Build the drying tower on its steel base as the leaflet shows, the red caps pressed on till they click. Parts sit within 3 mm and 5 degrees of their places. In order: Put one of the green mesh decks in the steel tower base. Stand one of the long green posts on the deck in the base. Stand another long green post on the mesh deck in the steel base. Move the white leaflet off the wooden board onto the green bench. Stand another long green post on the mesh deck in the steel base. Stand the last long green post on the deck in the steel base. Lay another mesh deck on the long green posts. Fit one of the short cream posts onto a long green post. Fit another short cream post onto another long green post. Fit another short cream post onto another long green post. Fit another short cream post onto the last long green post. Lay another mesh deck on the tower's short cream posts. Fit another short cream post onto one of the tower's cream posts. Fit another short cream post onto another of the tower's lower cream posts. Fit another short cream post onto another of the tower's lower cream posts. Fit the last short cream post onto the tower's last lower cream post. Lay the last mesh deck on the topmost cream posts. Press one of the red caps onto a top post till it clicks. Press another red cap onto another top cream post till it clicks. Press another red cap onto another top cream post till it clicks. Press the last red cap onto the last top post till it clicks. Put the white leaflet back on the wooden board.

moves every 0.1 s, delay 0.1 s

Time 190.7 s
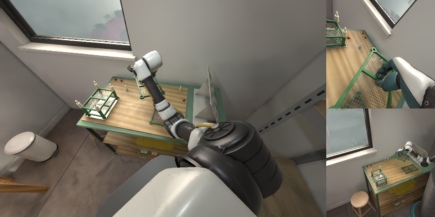C552 R478610390500600499469501595006t515536625i524556626m506557626r490542557l478542552e516613314 E460552

hold
R500498498
Ri499495498m500495497 B502501502
B509502508
B518505516
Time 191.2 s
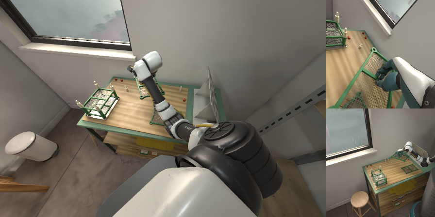C552 R478610390499600500469500595006t515536625i524556626m506557625r490542557l478542552e516613314 E460552

B527507525
B534510532
B540511537
B543513540
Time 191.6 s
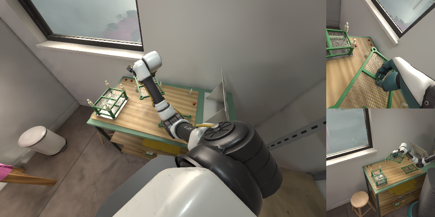C552 R477611390499600499469500595006t515536625i524556626m506557625r490542557l478542552e518613313 E460552

B543513541
B542513540
B538511537
B534509532
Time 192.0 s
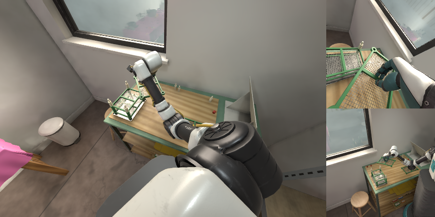C552 R478611389500600499469501595006t515536625i524556626m506557625r490542557l478542552e519613312 E460552

B527507525
B517505516
B507502507
hold
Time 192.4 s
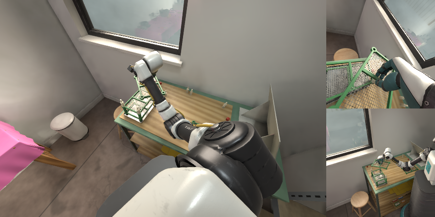C552 R479611389500600499469501595006t515536625i524556626m506557625r490542557l478542552e519613312 E460552

hold
hold
hold
hold
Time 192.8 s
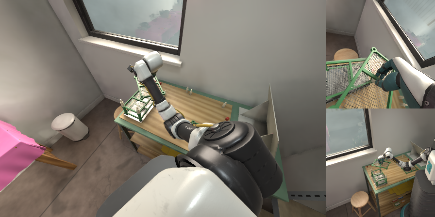C552 R478610390499600500469500595006t515536625i524556626m506557625r490542557l478542552e516613315 E460552

hold
hold
hold
hold
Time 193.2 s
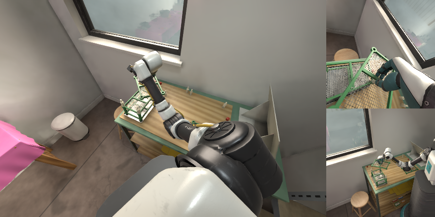C552 R478611390500600499469500595006t515536625i524556626m506557625r490542557l478542552e516613314 E460552

Rt502510497
hold
R497499498500504500500
R494500497500508500500
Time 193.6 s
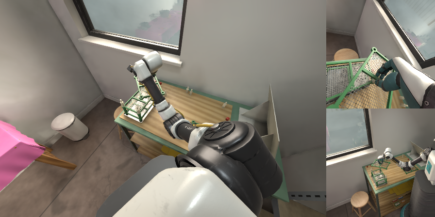C552 R478611390500600499470500595006t515536625i524556626m506557625r490542557l478542552e516613314 E460552

R490502496500513500500
R487503496501517500500
R485503496501519499500
R484503496500519499500
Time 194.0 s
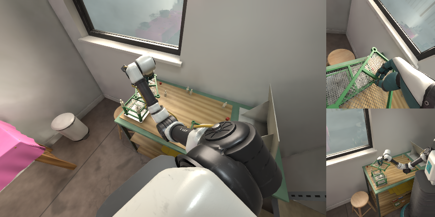C552 R474612389499600500489500599006t516536625i524557626m506557625r490542557l478542552e508613311 E460552

R484504496500519500500
R483505496500519500500
R483507495500519499500
R482508495501519499500
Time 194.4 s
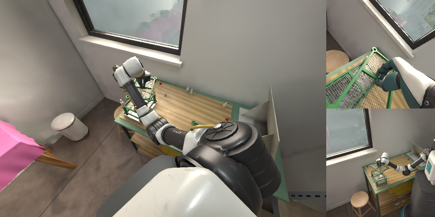C552 R468615388499600499516501599006t516536625i524557626m506557625r490542557l478542552e497611306 E460552

R481510494501519500500
R482511494501518500500
R486512495500514500500
R491512496500510500500
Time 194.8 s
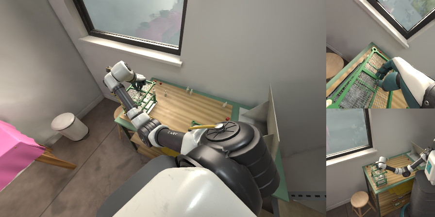C552 R461620387500600500540500591006t516536625i524557626m506557625r490542557l478542552e489608303 E460552

R496507497500505500500
R499502498
hold
R500498498500500500500
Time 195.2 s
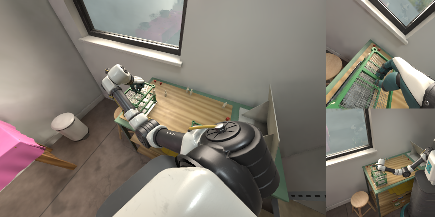C552 R459623386500600500546500589006t516536625i524557626m506557625r490542557l478542552e487607302 E460552

hold
R500498499
R501500500498500499500
R501501500497500498500
hold
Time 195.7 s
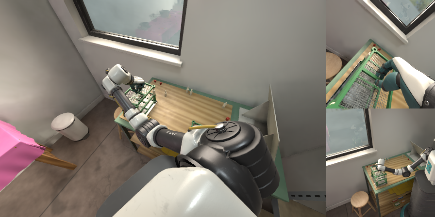C552 R459624386501600498546501589006t516536625i524557626m506557625r490542557l478542552e487607302 E460552

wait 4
R500498498
hold
hold
hold
R500498499501499500500
R500500499
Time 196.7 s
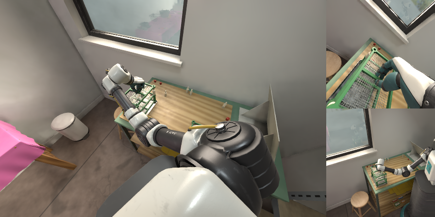C552 R459624386502600497546502589006t516536625i524557626m506557625r490542557l478542552e487607303 E460552

R500502499
R500503499
R500503499
R500504498
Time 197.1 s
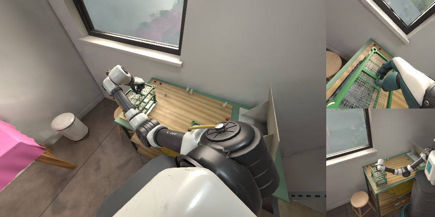C552 R460625386502600498546501589006t516536625i524557626m506557625r490542557l478542552e487607302 E460552

R500504498
R500504498
R500504499
R500504499
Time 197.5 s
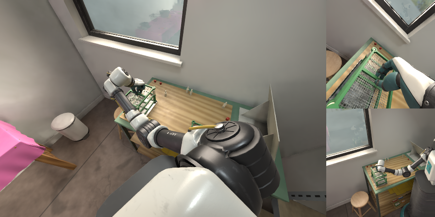C552 R459628386502600498546501589006t516536625i524557626m506557625r490542557l478542552e487608302 E460552

R501504499
R500503498
R500504498
R500502499
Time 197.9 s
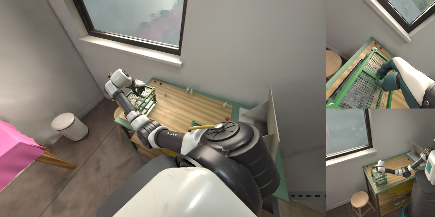C552 R460630386502600498546501589006t516536625i524557626m506557625r490542557l478542552e488609301 E460552

R500501499
R500500499
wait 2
R500499499t500506498i499497499m500498499
R500498499t500501500i500499500m500499500
Rt500498500i500502500m500502500
R500496498t500499500i500501500m500501500
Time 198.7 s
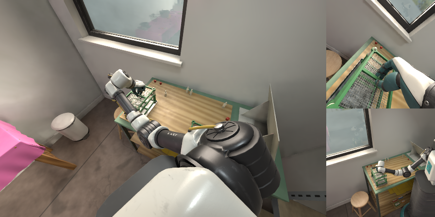C552 R460631387502600498546501589007t515535625i524557626m506557625r490542557l478542552e488609302 E460552

R501490498t500498500i500503500m500503500
R504482499t500494500i500506500m500506500r500500501l500500501
R514479503t500488499i500513500m500513500r500500503
R527482507t500490499m500511500r500499504l501497503
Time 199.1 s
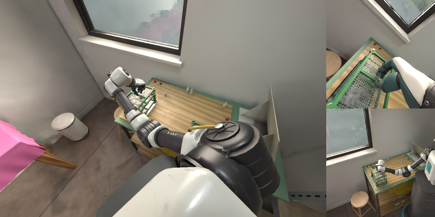C552 R461626387502600498546501589016t515531625i524561626m506561625r490542558l478542553e488608302 E460552

R541486511i499507500l500499503
R550487514500501501500l500499502
R554490515r500500502l500500502
R555494515r500500502
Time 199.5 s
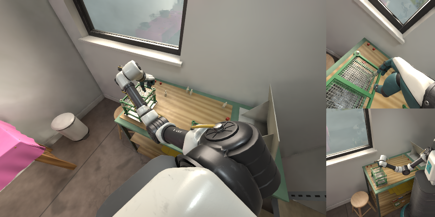C552 R478621392501600498546501589033t515522624i524571626m506571625r490541562l478540556e497611308 E460552

R555499516r500500502
R553503517501500500500t500501500r500500502l500500502
R553507517501501500500r500500502
R552511517r500500502
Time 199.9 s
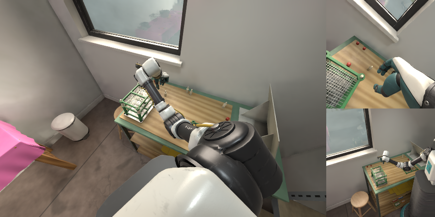C552 R499622399500600499546501589033t515522624i523571626m506571625r490541564l478539558e517613314 E460552

R551515518l501500501
R550518519r500499501
R550519519
R549520519501501500500
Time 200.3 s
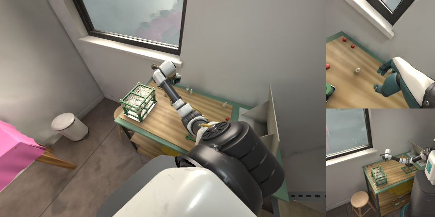C552 R520630407500600498547501588033t515523624i523571626m506571625r490540566l479539559e538612318 E460552

R548520519
R548520519
R549520519
R549520519501501500500
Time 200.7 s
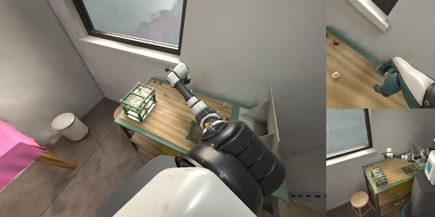C552 R540639415500600499548501588033t515523624i523571626m506571625r490540566l479539559e554607318 E460552

R548519518
R545518517
R536516513501500500500
R525513509
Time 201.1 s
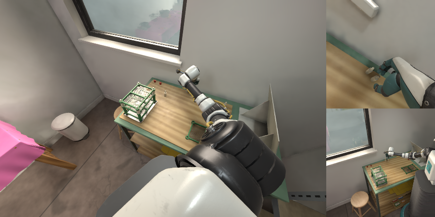C552 R558647422500600499548501588033t515523624i523571626m506571625r490540566l479539559e561602320 E460552

R512507504
hold
hold
R499498498
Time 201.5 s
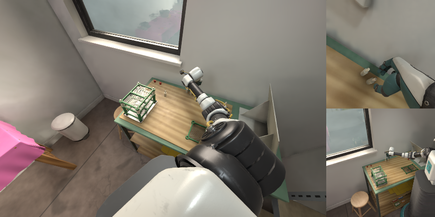C552 R563650424500600499548501588033t515523624i523571626m506571625r490540566l479539559e561601321 E460552

hold
R499505499
R499517499501500500500
R498527499t500503500i500497500m500499500
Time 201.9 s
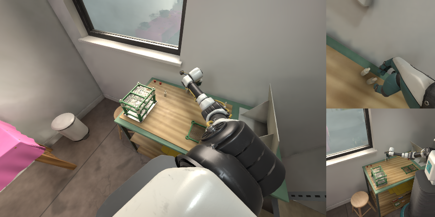C552 R563652424500600500548500588033t515523624i523571626m506571625r490540566l479539559e561601321 E460552

R499530499t500508498i500495499m500496499r500501498l500500499
R499524500t500505500i500494500m500495500r500501500l500500501
R499514499t500504500i500494500
R499505498m500496501r500500501
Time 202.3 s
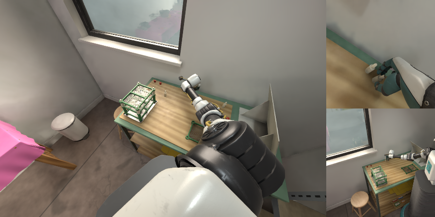C552 R563663425500600500548500588023t515529624i523565625m506567625r490541565l479539559e555604322 E460552

Rt500503500i500494499m500496500
Rt500503500i500494500m500495500
Rt500503500i500495500m500495500
Rt500499500i500501500m500495500
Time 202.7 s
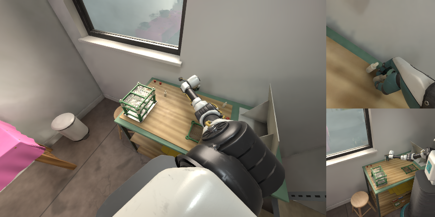C552 R563664425500600500548500588016t515530624i524560626m506562625r490541566l479539560e553604322 E460552

Rt500501500i500498500m500499500
Rt500508498i499495498m500498498r500500499l500500499
Rt501514496i499492497m500496497r500500497l500500497
Rt501512497i499494498m500496498l501500497
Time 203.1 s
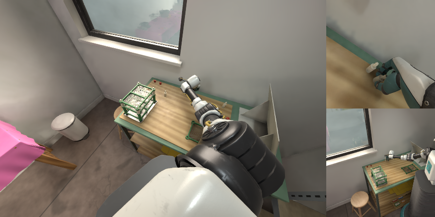C552 R563664425500600500548500588014t515531624i524558626m506561625r490541566l479539559e553604322 E460552

R500496498t502512496i499494498m499495498r500500497
R500485497r500500497l501501498
R500472496500498500500l500500498
R492460494500496500500t501512497m500494498r500500497l500500498
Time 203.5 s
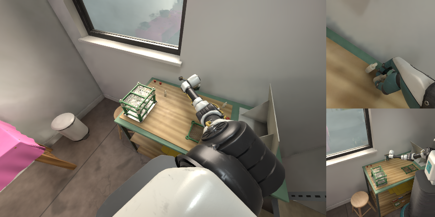C552 R563661424500600500548500588012t515532624i524558625m506561625r490541562l479540556e555604321 E460552

R483456491500494500500t501513497i498493498r500500497l500500498
R469458490500494500500t502514496i498492497m500493497l500501498
R459464488500494500500t502516495i498491497m500492497r500501497l500501498
R452470488500495500500l500501498
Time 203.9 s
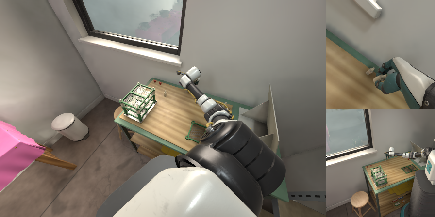C552 R554645421500600501541499591012t515532624i524558625m506561625r490540559l479540553e563602319 E460552

R450474487499496500500l500501498
R449476487499496501500r499501499
R448477485500496501500
R449478485500496500500
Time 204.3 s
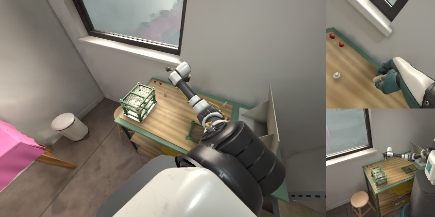C552 R535635416500600501536499593012t515532624i524558625m506560625r490542557l478542551e557606319 E460552

R449479484500496500500r500501499
R448480483500496500500
R449481482500497500500
R449481482499497500500
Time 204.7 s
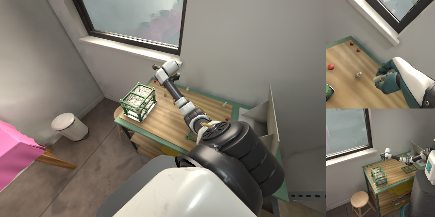C552 R514628410500600501531499595012t515532624i524558625m506560625r490543556l478542551e541610319 E460552

R449482482499496500500
R450483482500496500500
R454485482500497500500
R463490485500498500500
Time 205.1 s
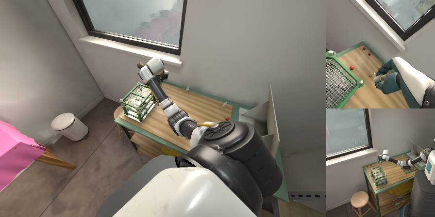C552 R494621404500600501526499597012t515532624i524558625m506560625r490543556l478542551e521612317 E460552

R474495489500498500500
R486499493
hold
hold
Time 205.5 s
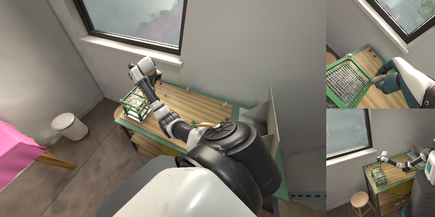C552 R485620400500600501524499597012t515532624i524558625m506560625r490543556l478542551e511612314 E460552

hold
R500499499
R500501499501500500500
R500503500
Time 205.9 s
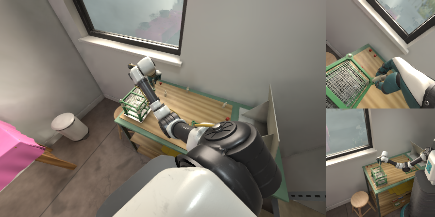C552 R485620400500600501524499597012t515532624i524558625m506560625r490543556l478542551e510612314 E460552

R500504500
R500504499501500499500
R500504498
R500504498
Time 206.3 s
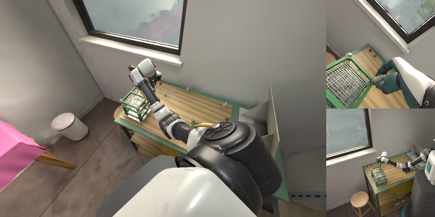C552 R485622401501600502524498597012t515532624i524558625m506560625r490543556l478542551e511612313 E460552

R500503498
R500503499
R500503499
R500503499
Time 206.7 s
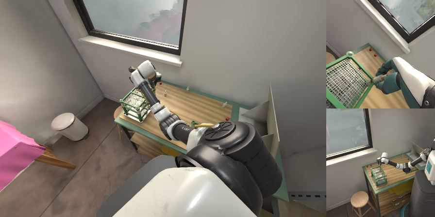C552 R485625401501600502524498597012t515532624i524558625m506560625r490543556l478542551e511613312 E460552

hold
R500501498
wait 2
R500499498t502510497i499495498m500495498
R500498498t500502500i500499500m500499500
Rt500498500i500502500m500502500
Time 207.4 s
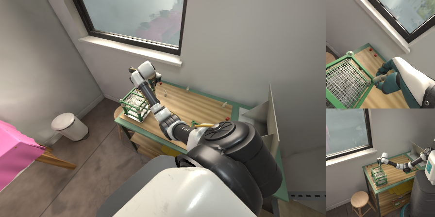C552 R485625401501600502524498597012t515532624i524558625m506560625r490543556l478542551e511613312 E460552

R500496499t500499500i500501500m500501500
R501487498t500498500i500503500m500503500
R505476498t500496500i500506500m500504500r500500501
R518469497t500491500i500512500m500509500r500498503l500498504
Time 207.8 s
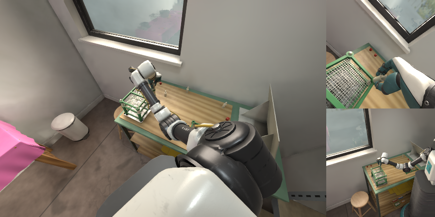C552 R485624401501600502524498597016t515530624i524560626m506563626r490543556l478542551e511613313 E460552

R533471497t500494500i500509500m500507500r500498506l500499503
R546479499r500499504l501498506
R553489502499500501500
R554499509r500500502l501499504
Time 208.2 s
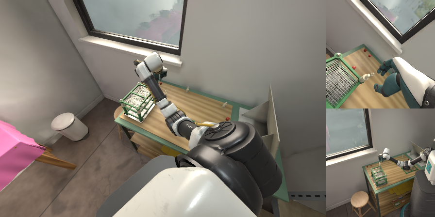C552 R497613400501600502524498597032t515523624i524570626m507571626r490541561l478540555e522612317 E460552

R552506515l500500502
R547514522r500500502l500500502
R542519526r500500502
R538524529r500500502
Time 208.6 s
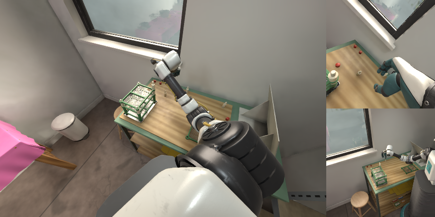C552 R517616406500600501524499597033t515523624i524570626m507571626r490541563l479539559e546608321 E460552

R536527530500500500500r500500502
R536529530
R536531529
R537531527
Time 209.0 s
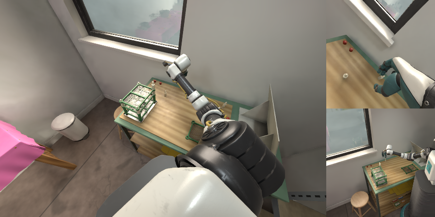C552 R532627418500600500524500597033t515523624i524570626m507571626r490541565l479539560e556603322 E460552

R537533524
R537532521
R536532517
R529527512
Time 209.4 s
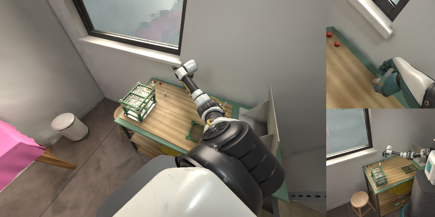C552 R548641429499600500524500597033t515523624i524570626m507571626r490541566l479539560e555600325 E460552

R519521506500500499500
R508511502
hold
hold
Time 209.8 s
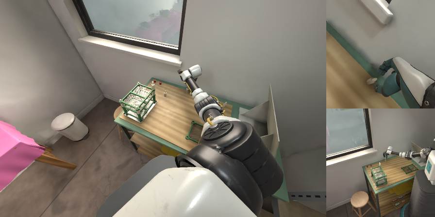C552 R557650432500600499524501597033t515523624i524570626m507571626r490541566l479539560e552597328 E460552

hold
hold
R500511498
R499523499501500500500t500501500i500499500m500499500
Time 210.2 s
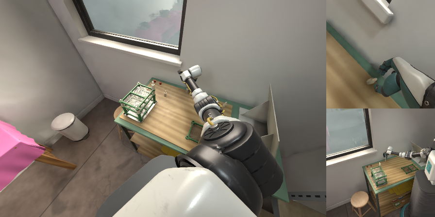C552 R557650433500600500524500597033t515523624i524570626m507571626r490541566l479539560e552598328 E460552

R498530499t501506499i499496499m500497499l500500499
R499527499t500505500i500495500m500495500l501500500
R499519497t500504500i500495500m500495500
R499509497t500503500i500496500m500495500
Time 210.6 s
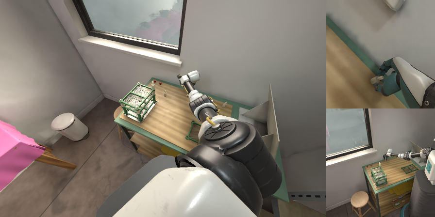C552 R557661433500600500524500597026t515527624i523567625m507568625r490541566l479539559e545597330 E460552

Rt500503500i500495500m500495500
Rt500504500i500495500m500495500
Ri500495500m500495500
Rt500504500i500495500m500495500
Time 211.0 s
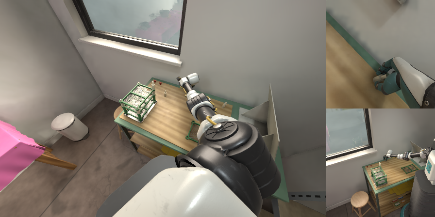C552 R556664433500600500524500597017t515530624i524562625m507562625r490541566l479539559e543596331 E460552

Rt500499500m500499500
Rt500507498i499497499m500497498
Rt501514496i499495498m499495497r500500497l500500498
Rt502519494i498494497m499493496l500500497
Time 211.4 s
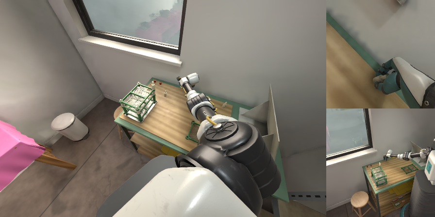C552 R556664433500600500524500597014t515530625i524558626m507560626r490541566l479539559e543596331 E460552

Ri499493497r500500497
Ri499491497m500492497r500500497l501500497
Rt501516495i499491497r500500497
R500496496l501501498
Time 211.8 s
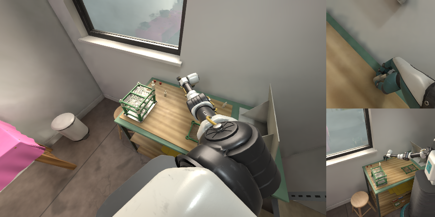C552 R556664433500600500524500597012t516533624i524559625m506560625r490541562l479539556e543596331 E460552

Rr500500497l500500498
hold
Rr500501497l500500498
hold
